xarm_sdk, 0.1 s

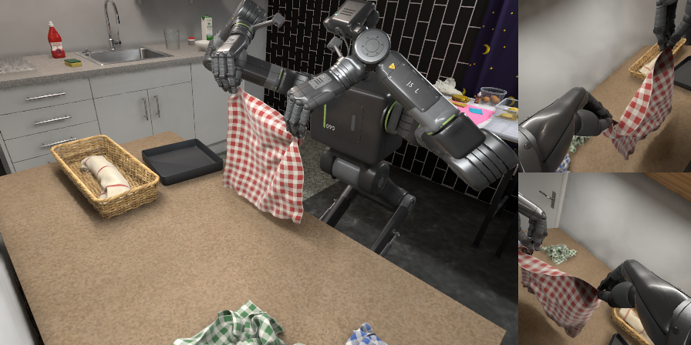R 472 -103 359, 15 23 -96, 94 27 21, 0, tips 15 43 125, 21 54 126, 5 47 125, -12 47 121, -28 49 110. L 470 115 319, 6 -24 -97, -93 33 -14, 0, tips 17 -42 125, 21 -54 127, 4 -48 126, -13 -47 121, -28 -49 109. Base. Camera 1006 583 603, -59 -64 -50, -75 66 4
right.set_servo_cartesian([471.7, -102.7, 359.1, 167.8, -9.9, 108.2])
right.set_gripper_position(0)
right.move_thumb(15.4, 43.5, 124.8)
right.move_index(21.2, 53.9, 126.3)
right.move_middle(4.6, 46.5, 125.2)
right.move_ring(-12.4, 46.6, 121.2)
right.move_little(-28.0, 49.2, 109.6)
left.set_servo_cartesian([469.5, 114.8, 318.7, -171.7, -11.7, -111.5])
left.set_gripper_position(0)
left.move_thumb(17.1, -42.4, 124.9)
left.move_index(21.4, -53.6, 126.5)
left.move_middle(3.5, -47.9, 126.2)
left.move_ring(-12.9, -46.7, 121.2)
left.move_little(-27.8, -49.0, 109.2)
base.move(0.0, 0.0, 0.0)

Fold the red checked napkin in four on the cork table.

right.set_servo_cartesian([474.2, -95.4, 372.1, 166.5, -10.2, 108.0])
right.move_thumb(16.4, 60.0, 118.3)
right.move_index(20.1, 42.7, 122.1)
right.move_middle(4.9, 42.3, 123.0)
right.move_ring(-12.4, 46.5, 121.2)
left.set_servo_cartesian([470.8, 112.9, 305.0, -173.1, -18.8, -109.6])
left.set_gripper_position(1)
left.move_thumb(17.0, -58.5, 118.9)
left.move_index(20.4, -41.6, 122.5)
left.move_middle(5.0, -41.5, 122.5)
left.move_ring(-12.8, -47.6, 121.1)
left.move_little(-27.7, -49.0, 109.3)
base.move(0.0, 0.2, 0.0)
